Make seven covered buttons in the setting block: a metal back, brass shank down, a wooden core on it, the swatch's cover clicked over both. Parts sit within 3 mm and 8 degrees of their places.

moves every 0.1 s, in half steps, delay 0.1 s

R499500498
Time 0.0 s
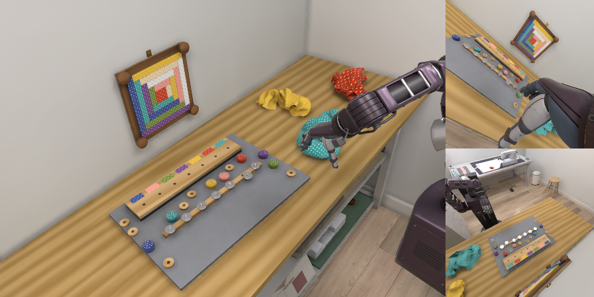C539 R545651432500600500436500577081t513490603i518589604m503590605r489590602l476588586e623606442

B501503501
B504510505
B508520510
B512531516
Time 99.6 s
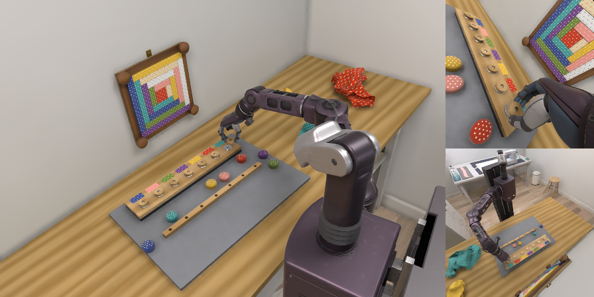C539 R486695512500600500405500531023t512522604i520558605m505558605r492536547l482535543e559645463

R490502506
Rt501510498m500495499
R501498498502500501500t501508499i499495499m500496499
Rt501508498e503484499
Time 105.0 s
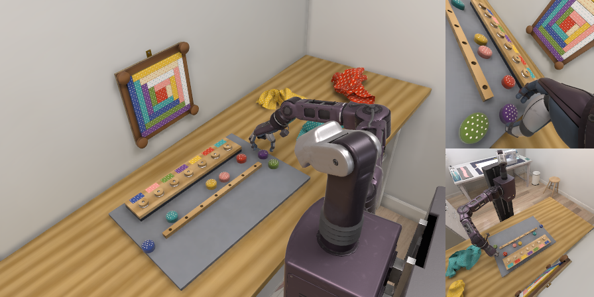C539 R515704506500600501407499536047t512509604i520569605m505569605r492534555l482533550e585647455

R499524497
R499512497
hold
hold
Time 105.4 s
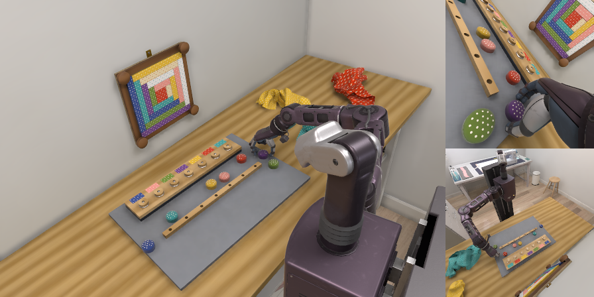C539 R515709506500600501407499536047t512510604i520569605m505569605r492534555l482533550e584647456

R499498497500502500500t501506500i500494500m501494500
Rt501512500i500488500m501488500
R499498497500504500500t500512500i500488500m500488500
R499498497500504500500t500511500i500489500m500489500
R499500497500504500500t500504499i499498499m500498499
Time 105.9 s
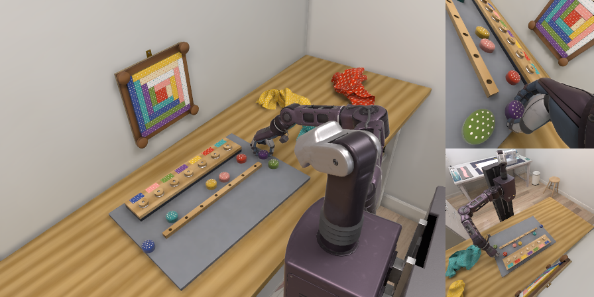C539 R515709506500600501407499537033t513516605i520560606m506561606r492534555l482533550e584647456

R499496497t501514497i499495498m500495497r500500498l500500498
R499476497500502500500t502524493i498492497m499491495
R493454496t503525493i499490497m499489496r500500497l501500498
R466446487t502525493i498488497m499487496l501501498
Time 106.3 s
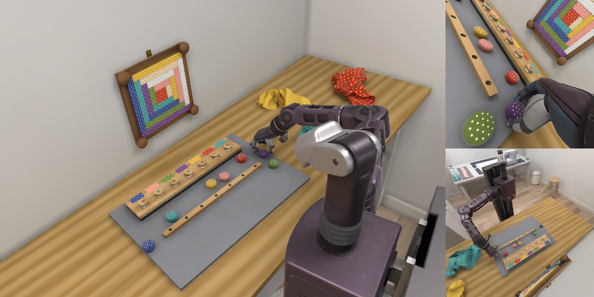C539 R515707506499600500408499539031t513517604i520560605m505561605r492534554l482533549e585647456

R435448476t502524493i498487497r500500498
R412460468r500500498l500500498
R404470462i499488497r500500498l500500498
R400478460
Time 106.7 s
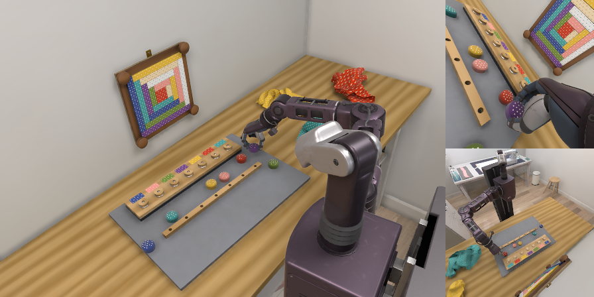C539 R504697502499600501408499539030t513517604i520559605m505560605r492534552l483533547e581646457

R400484460r500500498l500500498
R398488461
R398492461502502501500r499500498l500501498
R399496462
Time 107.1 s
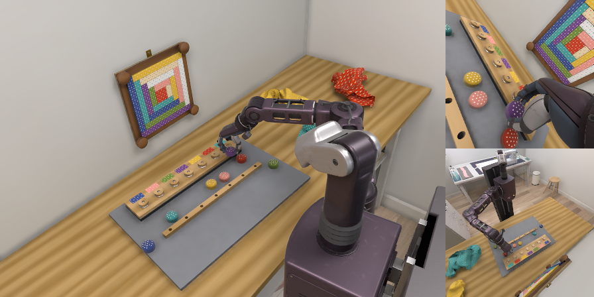C539 R483694495500600500408500539030t513517604i520559605m505560605r492534549l482533544e567646461

R400498460
R400500460t501524493r500501499
R404504462
R420506467
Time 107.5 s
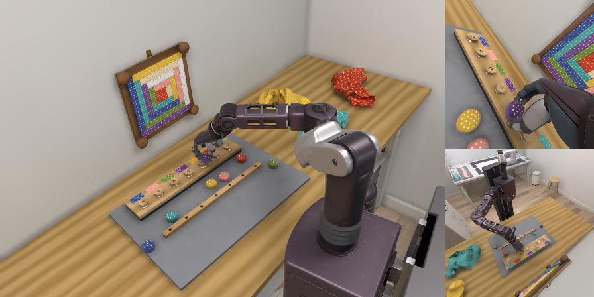C539 R462693487500600501408499540030t513517604i520559605m505560605r491534548l482534543e549647463

R439506474
R467504485e467470497
Re489468498
hold
